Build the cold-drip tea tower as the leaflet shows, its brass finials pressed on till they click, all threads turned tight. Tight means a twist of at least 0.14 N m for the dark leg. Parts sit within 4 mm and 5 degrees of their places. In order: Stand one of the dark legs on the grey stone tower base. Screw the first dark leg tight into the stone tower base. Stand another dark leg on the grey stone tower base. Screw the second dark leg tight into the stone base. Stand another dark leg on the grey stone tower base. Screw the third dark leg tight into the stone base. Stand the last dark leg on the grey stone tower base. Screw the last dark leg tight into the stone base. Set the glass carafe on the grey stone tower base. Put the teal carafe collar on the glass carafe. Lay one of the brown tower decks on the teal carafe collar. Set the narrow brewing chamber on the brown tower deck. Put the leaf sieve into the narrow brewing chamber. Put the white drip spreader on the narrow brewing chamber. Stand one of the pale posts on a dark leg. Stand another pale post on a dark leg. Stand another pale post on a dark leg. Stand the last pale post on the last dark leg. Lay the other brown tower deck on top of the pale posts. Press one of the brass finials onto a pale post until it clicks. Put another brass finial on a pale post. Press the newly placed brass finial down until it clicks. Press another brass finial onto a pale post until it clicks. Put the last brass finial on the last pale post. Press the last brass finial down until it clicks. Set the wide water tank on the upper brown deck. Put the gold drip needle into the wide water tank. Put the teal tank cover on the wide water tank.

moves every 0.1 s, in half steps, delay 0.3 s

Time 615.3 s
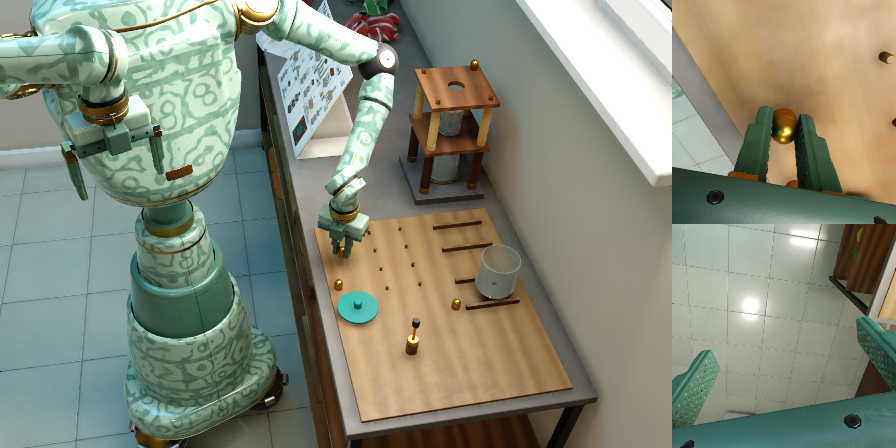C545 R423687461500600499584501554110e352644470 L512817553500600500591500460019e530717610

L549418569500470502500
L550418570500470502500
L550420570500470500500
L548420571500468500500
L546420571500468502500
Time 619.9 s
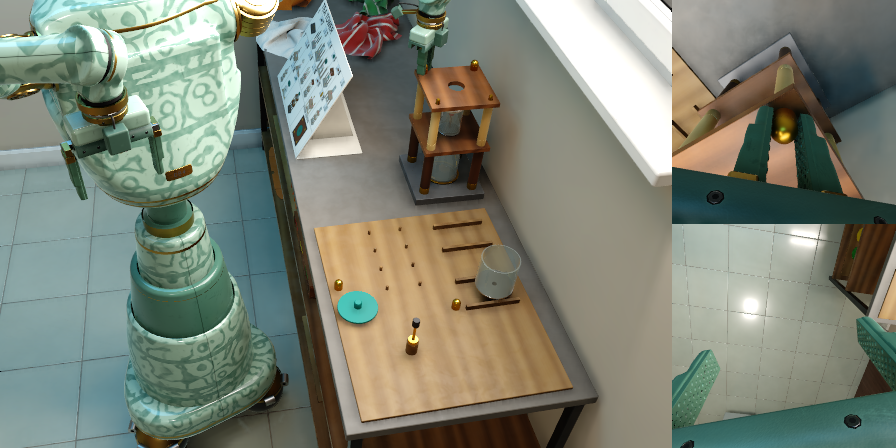C545 R423687461500600499584501554110e352644470 L560750643500600499557501582019e499663664

hold
L500500500500500500510
L500500500500500500509
hold
L499490502
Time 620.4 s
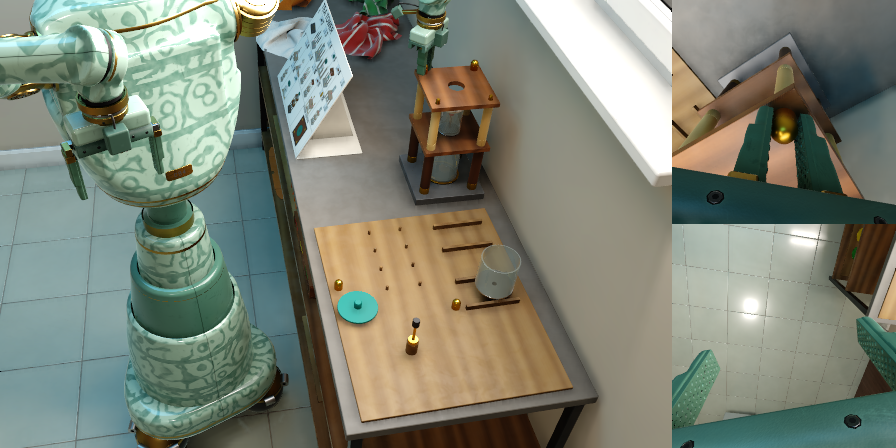C545 R423687461500600499584501554110e352644470 L560750643500600500557501582029e499663664

L499478502
L498470500
L500468500
L498476500502500500500
L500488500
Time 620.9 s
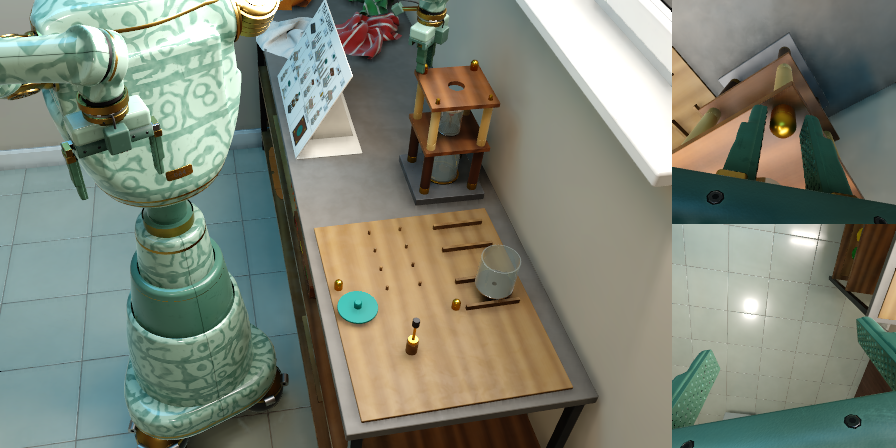C545 R423687461500600499584501554110e352644470 L560747644500600500557500582028e498662664

hold
L500500500500500500472
hold
hold
hold
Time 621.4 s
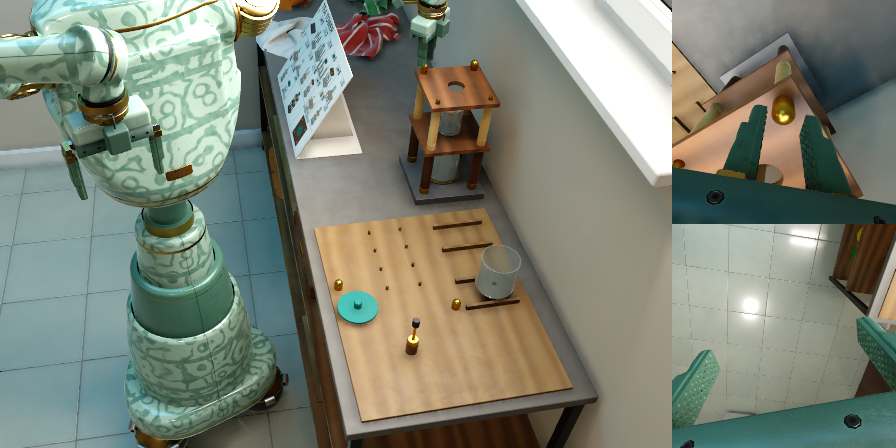C545 R423687461500600499584501554110e352644470 L560743644500600500557500582014e497660664

hold
L500502500
L500504500
L500508500
L500512500
L500514500
L498518500
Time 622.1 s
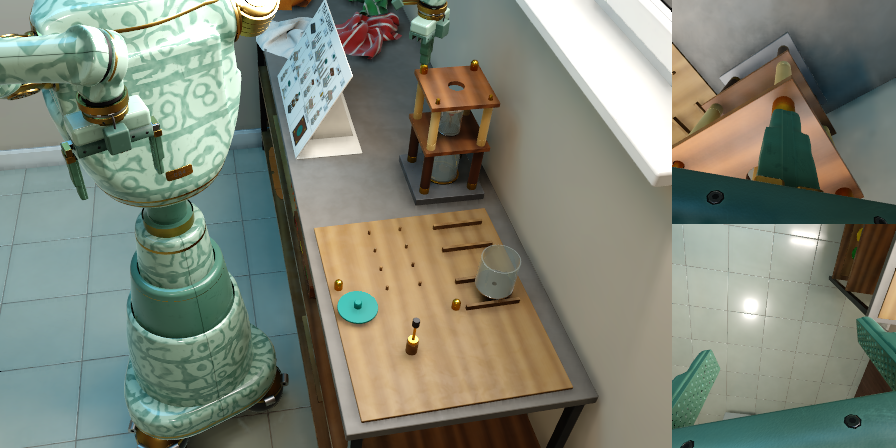C545 R423687461500600499584501554110e352644470 L560744644500600501557500582000e497660664

L500518502
hold
L500510502
L500500500
L500490502
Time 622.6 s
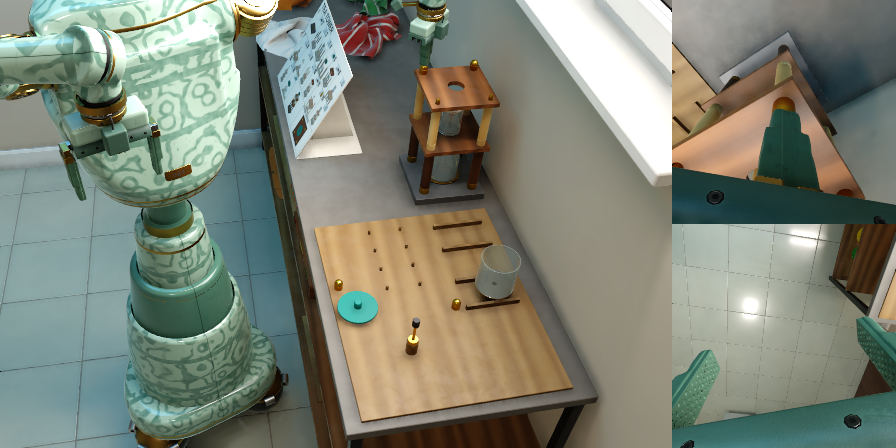C545 R422687461500600499584501554110e352644470 L560744644501600500557499582000e497660664

L500478500
L498478500
hold
hold
hold
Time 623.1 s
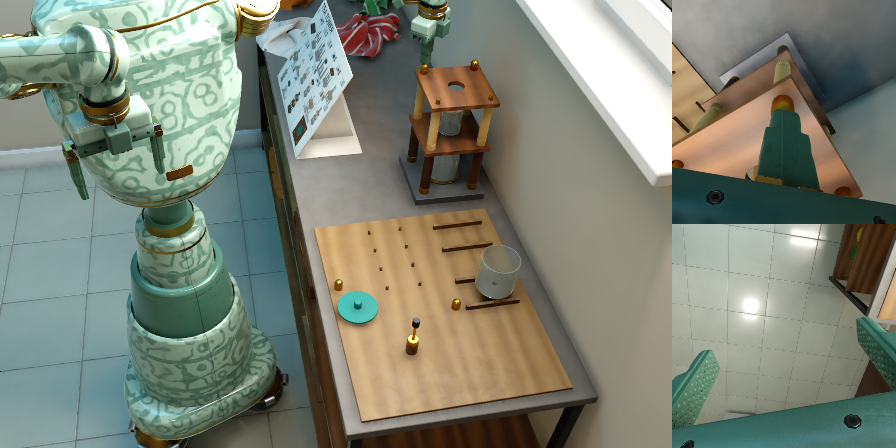C545 R423687461499600499584501554110e352644470 L560742643500600500557500582000e497659664

L500498500
hold
L498494500
L500492500
L500488500
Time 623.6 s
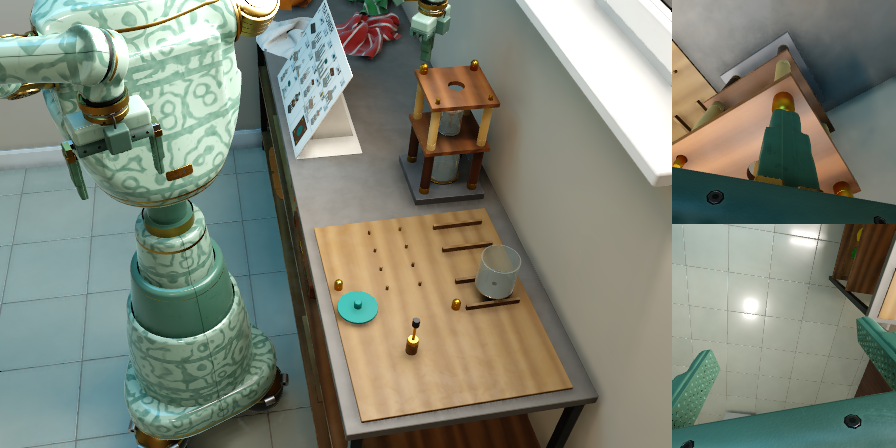C545 R423687461500600499584501554110e352644470 L560741644500600500557500582000e496659664

L500486500
L498490500
hold
hold
hold
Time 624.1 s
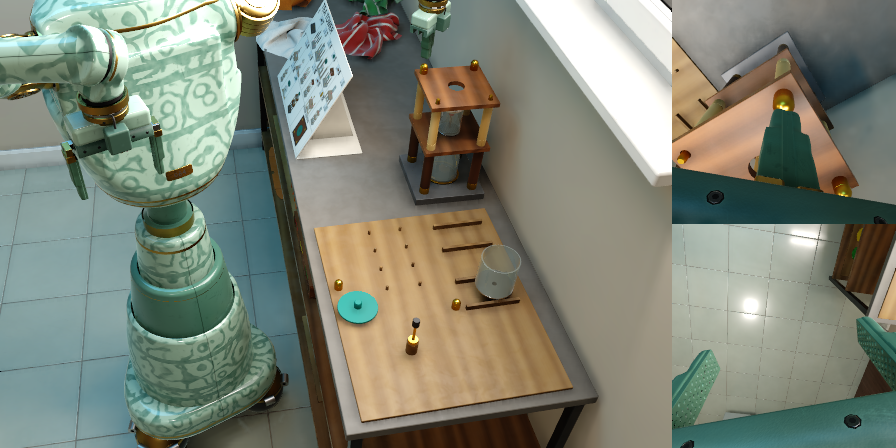C545 R423687461500600499584501554110e352644470 L560739644500600501557499582000e496658664

hold
L500498500 B503499500
B508497500
B513495500
B518494501
B523492501
B527490501
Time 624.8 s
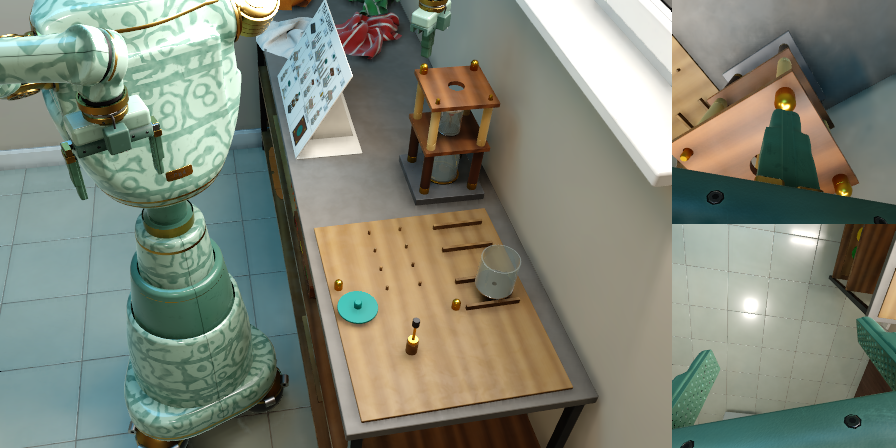C545 R423687460500600499584501554110e352644467 L560738642500600500557500582000e496658661

B530489500
B532489501
B533488501
B534488501
B534488501
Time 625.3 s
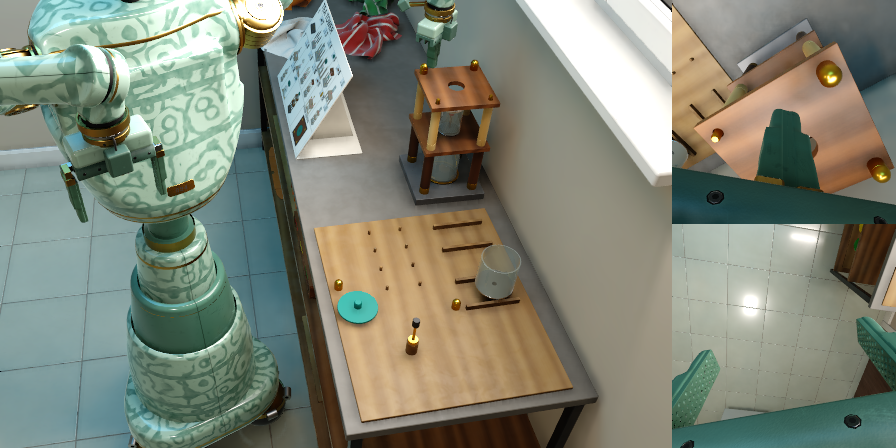C545 R426687446500600499584501554110e356644453 L563738628500600500557500582000e499658647

B532488501
B530489500
B527491500
B523492501
B519493501
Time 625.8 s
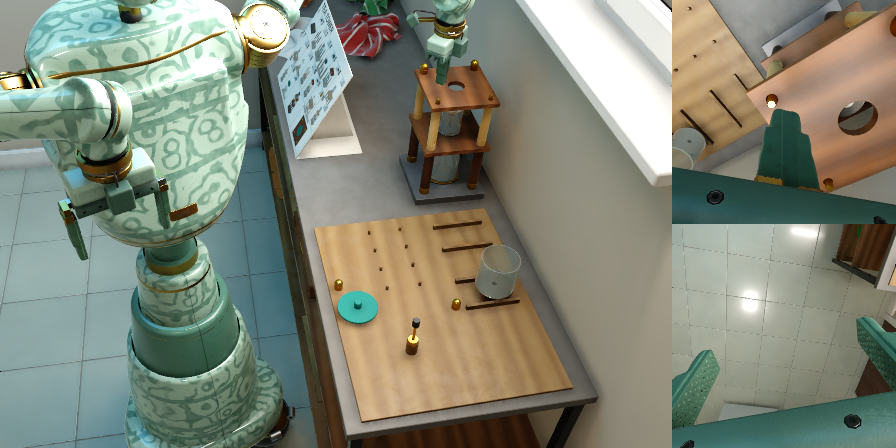C545 R431687428499600499584501554110e360644435 L567738611500600501556499583000e503658629

L498500502 B514495500
B509497500
hold
hold
hold
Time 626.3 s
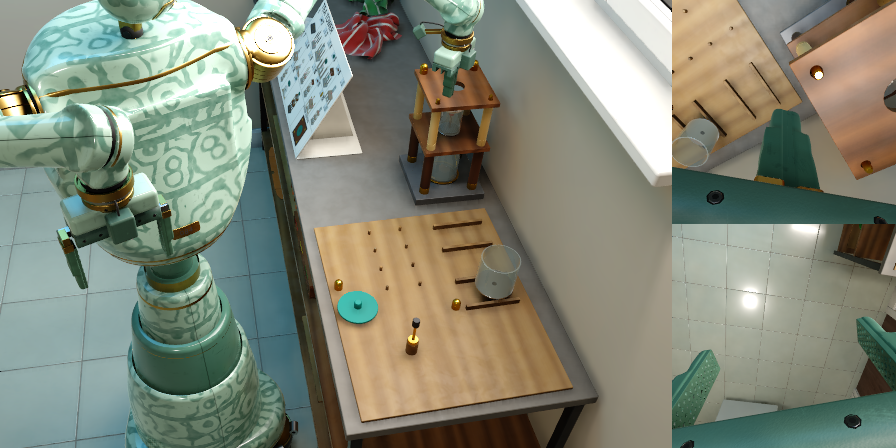C545 R434687417500600499584501554110e362644426 L570738600500600501556499583000e505658620

hold
hold
hold
hold
hold
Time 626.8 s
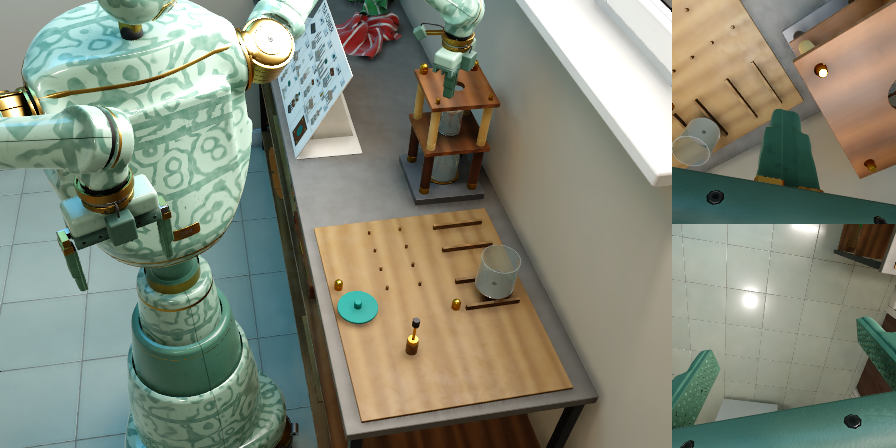C545 R434687417500600499584501554110e363644426 L570738600500600500556500583000e505658620

L500508490500500498500
L503520477497498497500
L504540454497498495500
L506556437496496493510
L509568422494496491509
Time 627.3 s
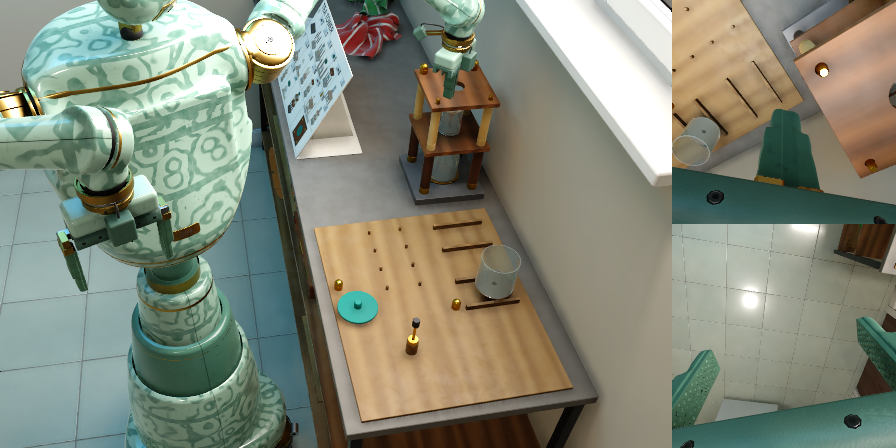C545 R434687417500600499584501554110e363644426 L570740599501600500556499583000e506658620

L509572416494496491509
L509576412493496489500
L509576412493496489508
L508576410491496490500e549548472
L509576412493494489508
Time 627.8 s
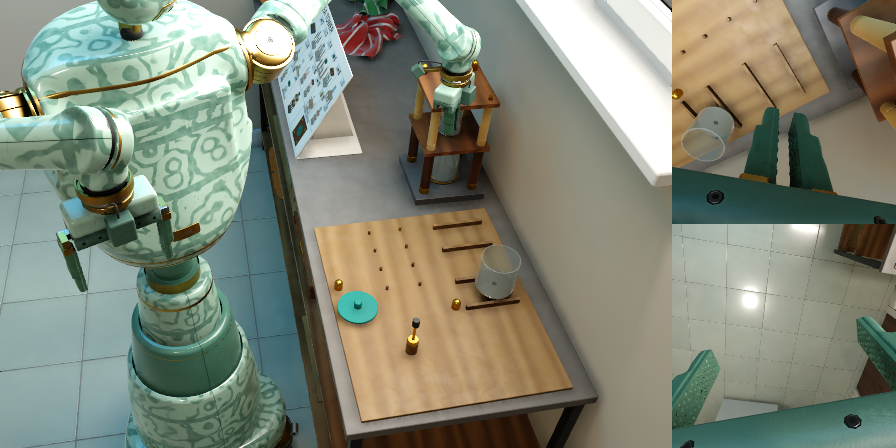C545 R434687417500600499584501554110e363644426 L572756581507600496553499585017e516665615

L511576411493494487500
L509576412493496487508
L509576412493496487500
L511576411493496489500
L511576413493494489500
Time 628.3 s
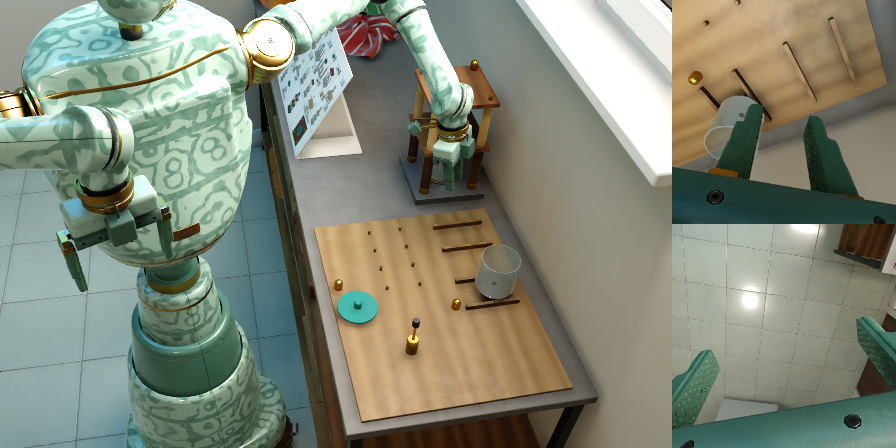C545 R434687417500600499584501554110e363644426 L574776558517598491549500587042e530678605

L509576414495494487500
L509576414495496487500
L511574413493496487500
L510570420493494489500
L508562428495496489500
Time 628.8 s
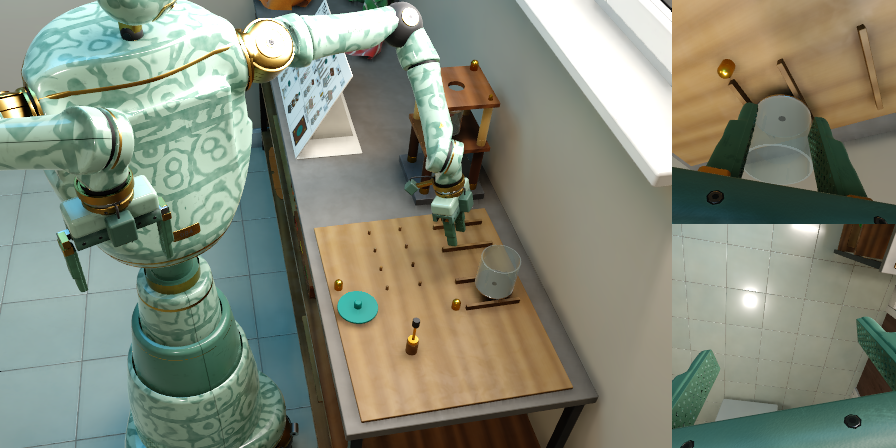C545 R434687417500600499584501554110e363644426 L576797535527595486546500589042e540696589

L506546447498496490500
L505528468499498494500
L503512487
L503502495500500498500
hold
